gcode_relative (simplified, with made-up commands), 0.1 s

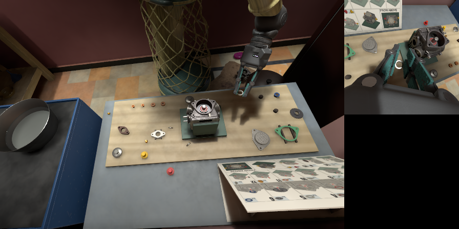R 694 -444 173, 19 -68 -71, -96 -26 -1, 20. Camera 785 -843 670, -39 29 -87, 74 67 -10

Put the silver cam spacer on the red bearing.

G91 G1 X-12.3 Y-22.6 Z9.0 A0.0 B0.0 C0.0 S16.5
